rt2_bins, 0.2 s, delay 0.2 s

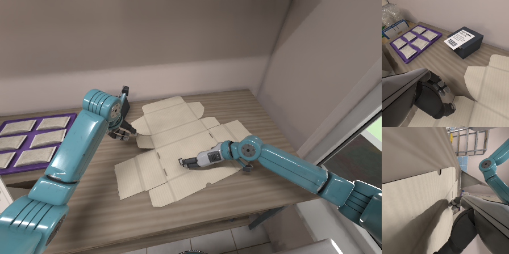R 480 -110 9, 68 22 -70, -28 96 3, 96, tips 15 -25 116, 21 119 116, 4 119 118. L 573 134 87, 15 -48 -87, -32 -85 41, 27, tips 15 -27 124, 21 -68 125, 4 -70 125. Base. Head -11 48. Camera 146 -15 557, 66 -13 -74, -20 -98 0

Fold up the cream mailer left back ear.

0 128 128 128 128 128 128 0 128 128 128 128 128 128 128 128 128 130 129 123 113 141 146 169 128 128 128 128 128 128 128 128 128 128 128 128 128 128
